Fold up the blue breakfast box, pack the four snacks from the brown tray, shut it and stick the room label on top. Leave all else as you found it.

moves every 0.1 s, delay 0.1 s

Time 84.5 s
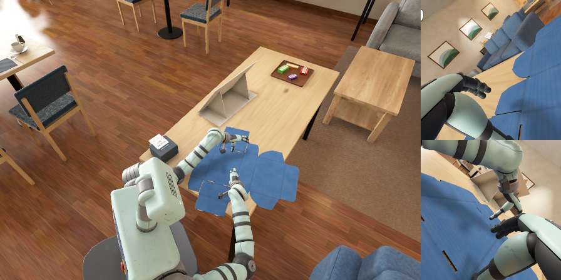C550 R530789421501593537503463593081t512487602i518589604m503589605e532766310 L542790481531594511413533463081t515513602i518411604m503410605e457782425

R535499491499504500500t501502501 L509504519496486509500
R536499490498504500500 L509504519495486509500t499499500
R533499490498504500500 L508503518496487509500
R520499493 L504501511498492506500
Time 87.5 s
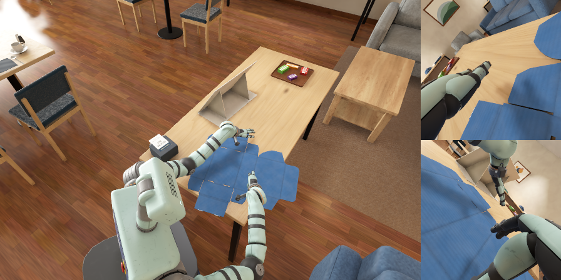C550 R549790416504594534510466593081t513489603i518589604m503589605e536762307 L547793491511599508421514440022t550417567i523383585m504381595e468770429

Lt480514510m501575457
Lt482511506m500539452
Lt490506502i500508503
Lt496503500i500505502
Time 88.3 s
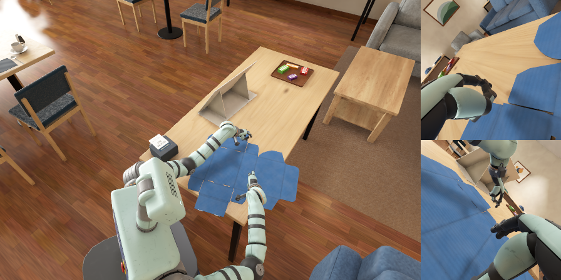C550 R549790416504594534510466593081t513489603i518589604m503589605e536762307 L547793491511599508421514440000t528434579i524408602m505466554e467770430

Lt499500500e490495513
hold
hold
hold
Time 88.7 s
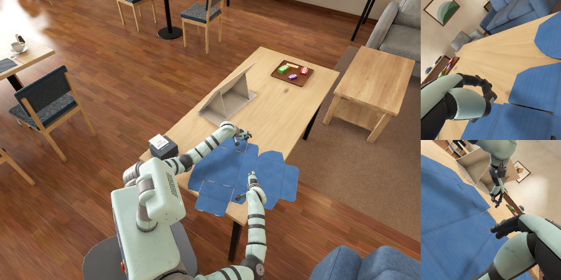C550 R549789416504594534510466593081t513489603i518589604m503589605e536762307 L547793492511599508421514440000t527435579i524408602m505466554e465770433

R498506497 L498508497
R498513496500501500500 L497517497500499500500
R498512497 L498516497
R499507498 L499512497
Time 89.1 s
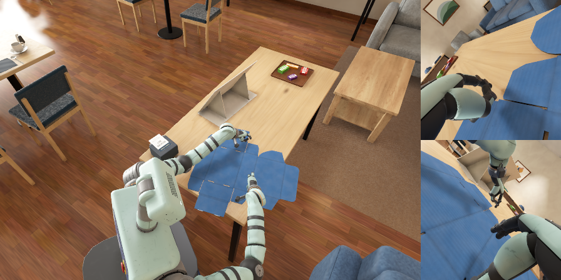C550 R549794415504594534511466593081t513489603i518589604m503589605e535764306 L547799491511599508422514439000t527435579i524408602m505466554e463772432

R499505498 L499508498
R499504498 L499505499
L499502499
hold
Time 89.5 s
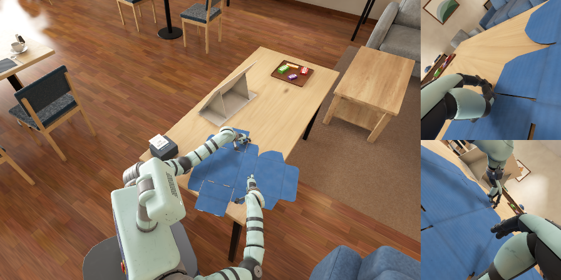C550 R549796415504594534511466593081t513490603i518589604m503589605e535765306 L546803491511599508422514439000t527435579i524407602m505466554e463772432

R500501499
hold
R499501500 L499499499
R499501502 L496499497i500501500
R500501505t500499500 L493499496
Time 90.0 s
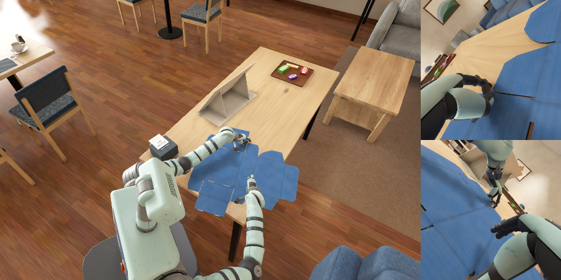C550 R549796415504594533511467594081t513489603i518589604m503589605e535764307 L546803491511599508422514439000t527435579i524407602m505466554e462773432

R500500505 L491499496
R500500503t500503501 L490499495500501500500i499503501
R501499498t500505502 L489499494
R502499494501499500500t500507502 L487498493499502501500
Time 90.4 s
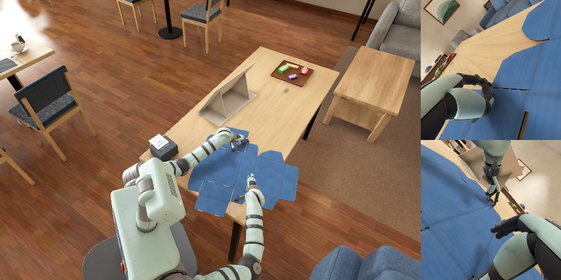C550 R549796417504594533511467594081t513486602i518589604m503589605e534764308 L542803489511599509421514440000t527435579i524406601m505466554e458777431

R503500492t500506502 L485498493
R503500492t498505502 L484498493499502501500i500504501
R504501492501499499500 L484499493499502501500
R505501493t496501500 L485499494499502501500i500504502
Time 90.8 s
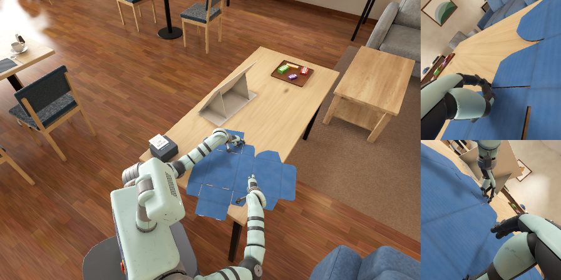C550 R550796415503594533510466594081t516492604i518589604m503589605e536764305 L535803486511599507420513442000t527435579i524407601m505466554e452781430

R503501495501499500500t495500500 L491498495i500504502
Rt494498499
Rt494497499 L499499499500500501500i501504501
Rt495496498 Li501503501
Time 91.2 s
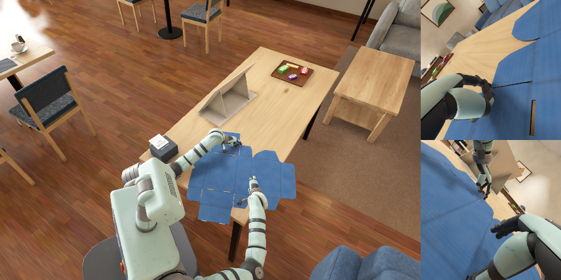C550 R551796413503594534509466594081t515493605i518589604m503589605e536764305 L532802485510599507419512443000t527435579i524408602m505466554e450782430

Rt494496498
Rt495496498 L500499499
R500500498
Rt497496499
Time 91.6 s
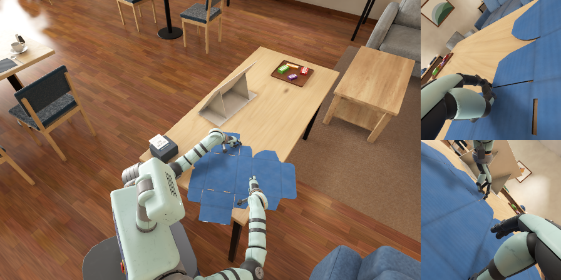C550 R551796413503594534509466594081t512491603i518589604m503589605e536764305 L532802485510599507419512443000t527435579i525408602m505466554e450782430

hold
hold
R501500497t499497499 L493499497500501501500
R504500495 L484499494500502501500
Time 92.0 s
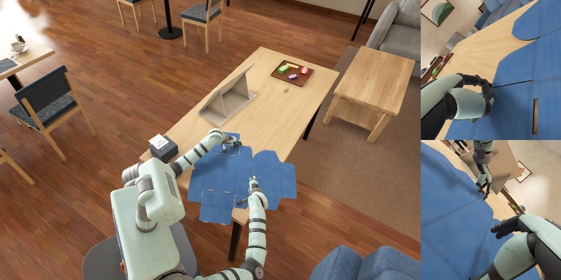C550 R552796413503594534509466594081t511490603i518589604m503589605e536764304 L531803485510599507419512443000t527435579i525407602m505466554e449782430

R505500495501499500500t499497499 L479498493499503501500
R505500495 L478498493499503502500i499504501
R505500496501499499500 L478499493499503502500
R506500497500498499500 L478499493499503501500i499503501
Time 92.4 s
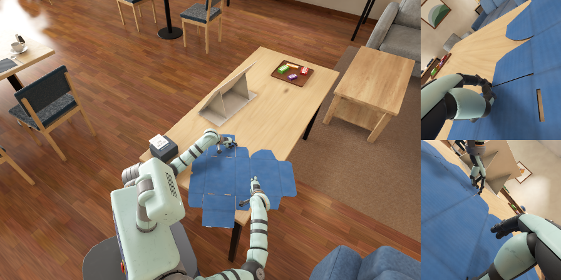C550 R553796412503594534508466594081t513488603i518589604m503589605e537763303 L523802483509599506416510446000t527435579i525408602m505466554e442786429

R506500498 L478499493499503501500
R505500500501499500500t498500500 L478498493499503502500
R506499501501499500500 L478498493499503502500
R506500501t498502500 L478498492499503502500
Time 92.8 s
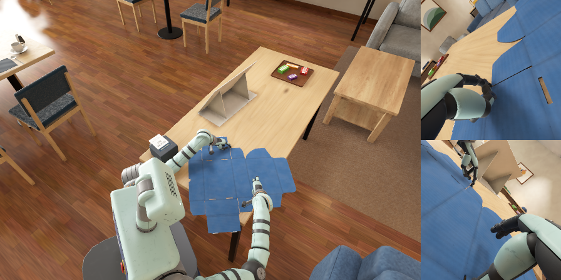C550 R556796412502594534507466594081t513486602i518589604m503589605e537762304 L513802480508600505414509450000t527435579i524408602m505466554e433788428

R505500501501499500500t498503501 L480499492499504501500
R504500501 L482499493499504501500
R503500501501499500500t497505501 L489499496
Rt497505501 L496499498
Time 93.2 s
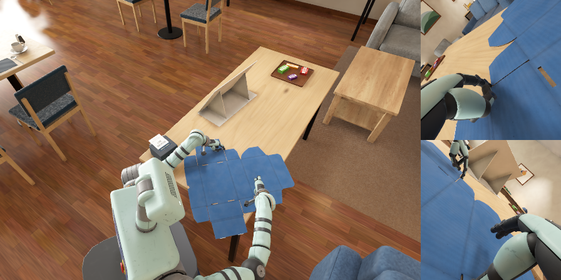C550 R558796413501594534505466594081t513487602i518589604m503589605e537761306 L505802477507600503411507454000t527435579i524408602m505466554e427789427

Rt497505501
Rt497505502
Rt498505502
hold
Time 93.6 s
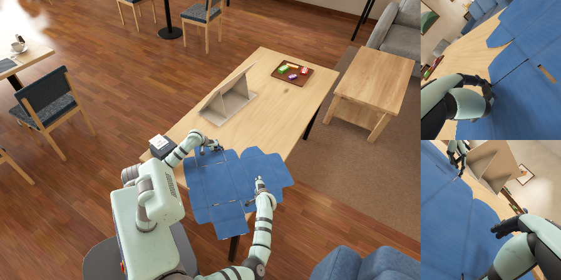C550 R558796413501594534505466594081t513488603i518589604m503589605e537761306 L504802477506600503411507454000t527435579i524408602m505466554e427789427

Rt498505501
Rt498505501
R500499499 L500499499
R500499498t499504501 L501499499500501500500 B500499502
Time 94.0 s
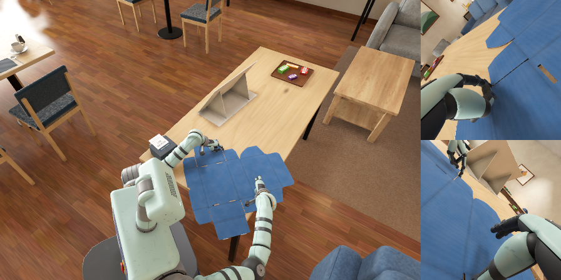C550 R559796413502594534505466594081t511491603i518589604m503589605e537761306 L505802477506600503411507454000t527435579i524408602m505466554e427789427

R501499497 L503500498 B500498504
R501499495500501500500t499502501 L505499497500501501500 B500498505
R502499494500502500500 L506499497500502501500 B501498506
R503499494501502499500 L507500498500502500500i501502501 B501497508
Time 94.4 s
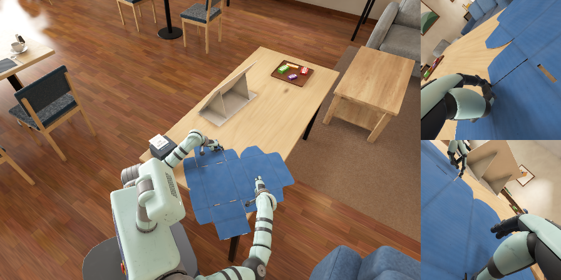C550 R558796413501594534505466594081t510492604i518589604m503589605e539761306 L505802477506600503411507455000t527435579i523408602m505466554e427789427

R504500494501502500500t502500500 L509500497500502500500 B501496510
R504500492500502500500t502500500 L510499496500502501500 B501496512
R505500492500502500500t502499500e503499493 L512499496500503501500 B501496513
R505500491501503500500t503499500e504499492 L512500496500503500500 B501495514
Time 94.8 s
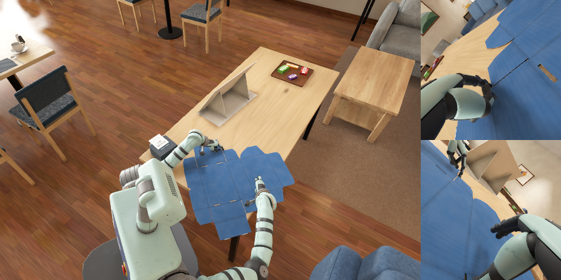C550 R559796413502594534505466594081t511491604i518589604m503589605e542761305 L505802477506600503411507455000t527435579i524408602m505466554e427788426

R506500490501503500500e502502491 L513500496500503500500 B501494515
R507500489501503500500t503499500 L515499495500504500500i500501501 B501494517
R507500488501504500500 L516499495500504501500 B501493518
R507500488500504500500t503498499 L517500495500504501500 B501493519
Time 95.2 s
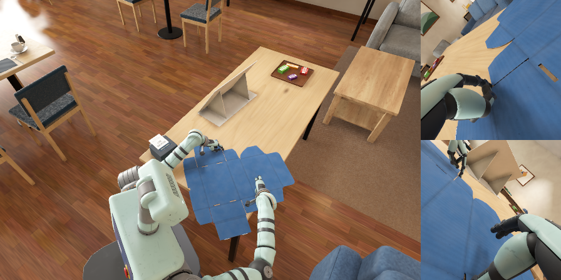C550 R559796413502594534505466594081t512491604i518589604m503589605e545762304 L505802477506600503411507455000t527435579i524408603m505466554e428787424

R508500487500504500500 L518500494500504500500i500503501 B501493520
R507500487501504500500 L518500495500504500500 B501492520
R508500487501505500500t504498499 L518500495500504501500 B501492521
R509500486501505500500 L519500494500505501500 B502492522
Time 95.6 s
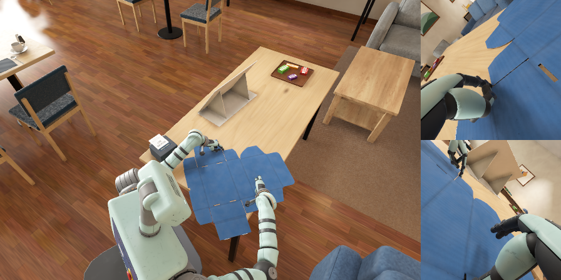C550 R559796413502594534505466594081t513490603i518589604m503589605e550763303 L505802477507600503411507455000t527435579i524408603m505466554e429786422

R509500486501505500500t504497500 L520500494500505500500 B502492523
R508500486500505501500 L521500494500505500500i500502500 B502492523
R508500485500505500500t503498500 L520500494500505501500 B502492523
R509500485501504500500t501499500 L520500494500505501500i501500500 B501491524
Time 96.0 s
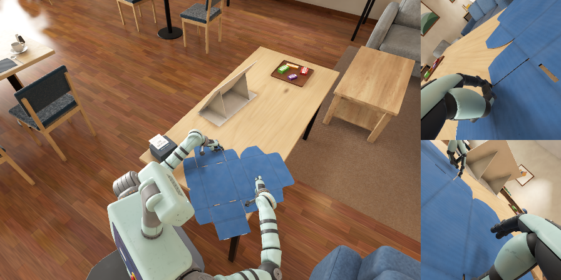C550 R559796413502594534505466594081t515489603i518589604m503589605e554765303 L505802477507600503411508455000t527435579i524409602m505466554e430784420

R510500485501505500500t501500500 L521499494500505500500 B501491524
R509500485500505500500 L521499493500504500500i500501500 B502491524
R509500486500505500500t500500499 L521500494500504501500 B502491524
R510500486501505500500 L520499494500505501500 B502492523
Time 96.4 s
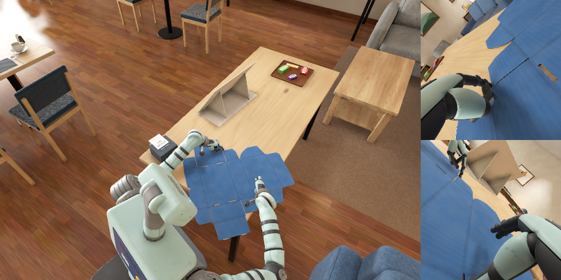C550 R558796413502594534505466594081t515488603i518589604m503589605e559767303 L505802477506600503411507454000t527435579i525408602m505466554e431781418

R509500485501505500500t501501500 L519499494500505500500 B501492523
R509500486500505500500t499502501 L519500495500505500500i500502501 B501492523
R508500486500504500500t498503501 L519499494500504500500 B502492522
R508500487501504500500t499503501 L518499495500504500500 B502492521
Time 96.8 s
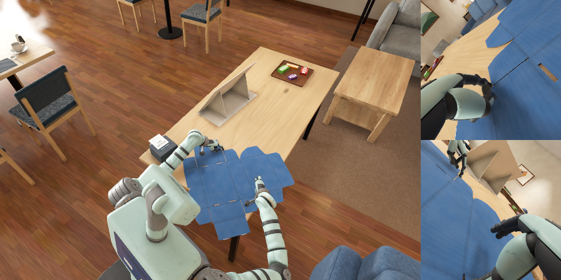C550 R558796413502594534505466594081t513489603i518589604m503589605e563768303 L505802477507600503411507455000t527435579i525407602m505466554e432779416

R509500488501504500500t501503501 L517499495500504500500i499502501 B501492521
R508500488500504500500t501503501 L516499495500504500500 B501493520
R507500489500504500500t501504501 L516499496500504501500 B501493519
R507500490501504500500 L515499496500504501500 B501494518
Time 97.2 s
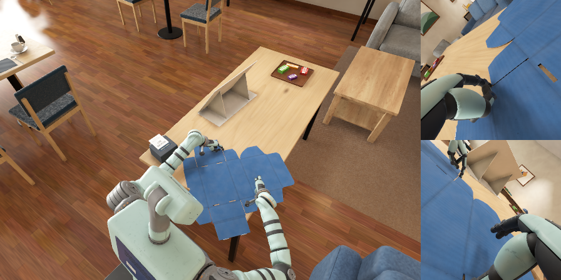C550 R558796413502594534505466594081t514490603i518589604m503589605e567770303 L504802477507600503411507455000t527435579i524407602m505466554e433777414

R507500490501503500500t501504501 L513499496500503500500 B501494517
R506500491501503500500 L512499497500503500500 B501494515
R505500492501503500500t500503500 L511500497500503500500 B501495514
R504500493501503500500 L510499496500502500500 B501496513
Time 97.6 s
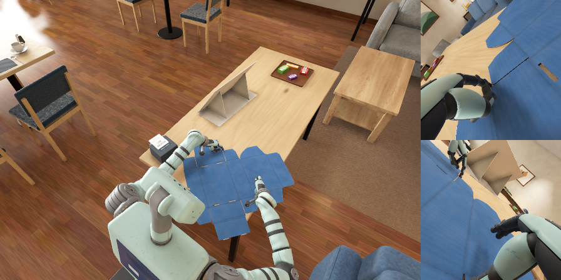C550 R558796413501594534505466594081t514491603i518589604m503589605e570771304 L504802477506600503411507455000t527435579i524407602m505466554e434775413

R504500494t499503500 L509499497500502500500 B501496511
R503500495500502500500t500504501 L508500498500502500500i500503501 B501496509
R503500495t499503500 L506499498 B501497508
R503500496501501499500t499502500 L505499498500501501500 B500498507
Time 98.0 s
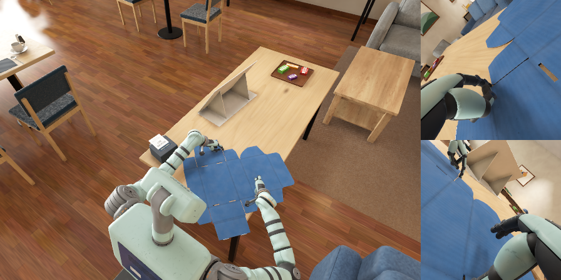C550 R558796413501594534505466594081t514493603i518589604m503589605e572771304 L504802477507600503411507454000t527435579i524408602m505466554e435774412

R502500498501501499500 L503500499 B500498505
R500500498 L501499499500501500500i499502501 B500498503
L501499499 B500499502
hold
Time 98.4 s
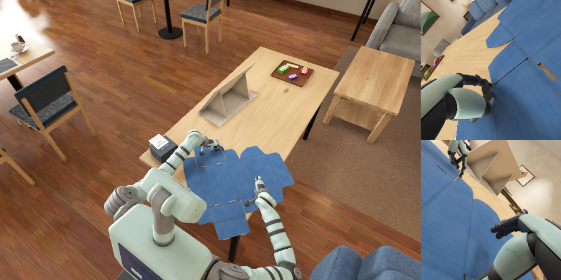C550 R558796413502594534504466594081t514494603i518589604m503589605e572771304 L504802477507600503411507455000t527435579i524408602m505466554e435773411

Rt498501500
hold
hold
R500499500500500500500
hold
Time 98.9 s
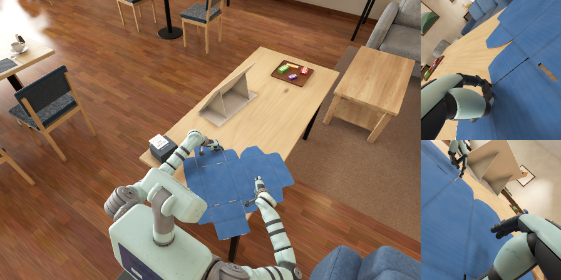C550 R558796413502594533504466594081t513494603i518589604m503589605e573771305 L504802477507600503411507455000t527435579i524408602m505466554e435773411

hold
R499498499 L499498499
Li500502500
Rt499499501
Rt500498501
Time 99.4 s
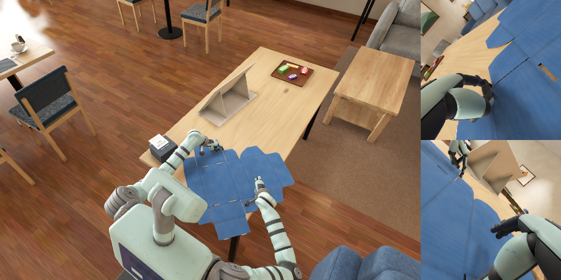C550 R558796413502594534504466594081t513494604i518589604m503589605e573771304 L504802477506600503411507455000t527435579i524408602m505466554e435773411

Rt500497500 Li500502501
Rt500497499 Li500503501
Rt500497498 L500499499i500502501
hold
hold
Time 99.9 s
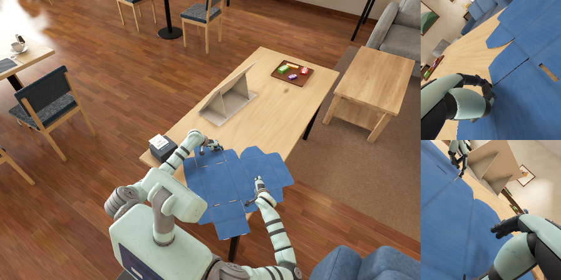C550 R558796413502594534504466594081t513491603i518589604m503589605e573771304 L504802477506600503411507455000t527435579i524409602m505466554e435773411

Rt501500500 Li500501500
Rt500500501 L499499499i500501500
Li500499500
Li500501500
Rt500501500 Li500501500
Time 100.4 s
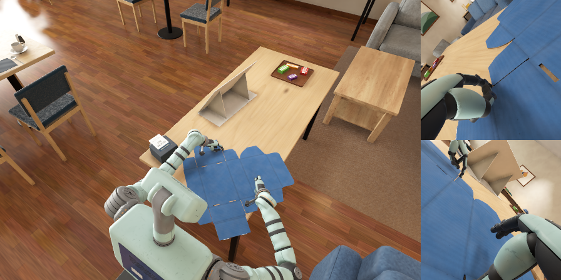C550 R558796413502594534504466594081t513491603i518589604m503589605e573771304 L504802477506600503411507455000t527435579i524409602m505466554e435773411

Li500500501
Rt501501500 Li500501501
Rt501502500 Li500500501
Li500499500
Rt501502500
Rt500499501 Li500498499
Rt499497500 Li500499499
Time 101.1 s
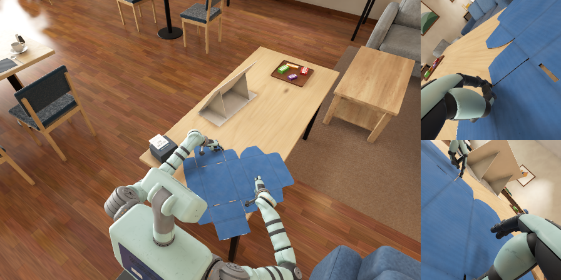C550 R558796413502594534504466594081t514493603i518589604m503589605e573771304 L504802477507600503411507455000t527435579i524408603m505466554e435773411

Rt499496500
Li500499499
Rt499497499 Li500501500
hold
Rt500498499
Rt500498499 Li500501500
hold
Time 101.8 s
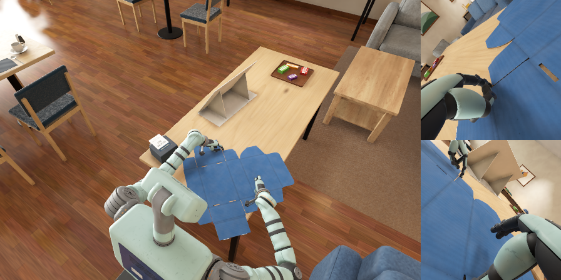C550 R558796413502594534504466594081t513489603i518589604m503589605e573771304 L504802477506600503411507455000t527435579i524407601m505466554e435773411

Rt500498499 Li500501500
Rt500499499 Li500502501
Rt500501500
hold
Rt500502501
Rt501503501
Rt501504501
Rt501505501
Rt501504501
hold
Rt500501500
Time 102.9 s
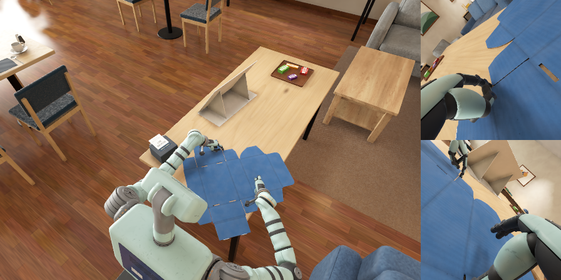C550 R558796413502594534504466594081t514494603i518589604m503589605e573771304 L504802477506600503411507455000t527435579i524408602m505466554e435773411

Rt500500499
hold
Rt500499500
Rt499496500
Rt499496500
Rt499496500 Li499501501
hold
Rt500498499
Li500501500
Li500500499
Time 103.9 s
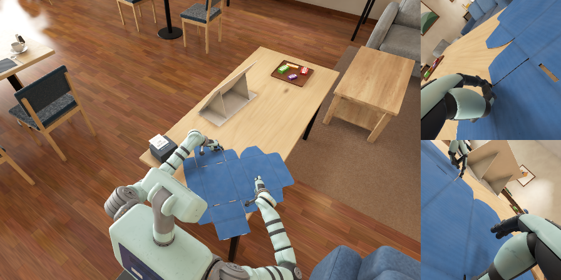C550 R558796413502594534504466594081t513490603i518589604m503589605e573771304 L504802477506600503411507455000t527435579i524408602m505466554e435773411

Rt502499499
Rt501500500 Li500501500
Rt501501500
Rt502502501 Li500502501
Rt501503501
Rt500504501 Li500502501
